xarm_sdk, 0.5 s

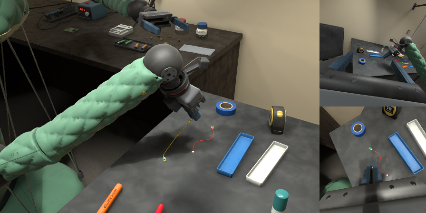R 713 -333 83, 39 31 -87, 63 -78 0, 5. L 665 -4 206, 56 -82 -7, -82 -57 11, 110. Camera 628 -1095 587, -1 85 -53, 100 -1 -2
right.set_servo_cartesian([713.1, -333.4, 83.3, 179.8, -29.8, 39.2])
right.set_gripper_position(38)
left.set_servo_cartesian([664.8, -4.4, 206.3, 122.9, -82.5, 1.6])
left.set_gripper_position(850)

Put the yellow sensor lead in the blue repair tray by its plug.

right.set_servo_cartesian([720.8, -384.4, 161.2, 180.0, -29.4, 49.8])
right.set_gripper_position(0)
left.set_servo_cartesian([664.9, -4.9, 206.3, 123.1, -82.5, 1.4])
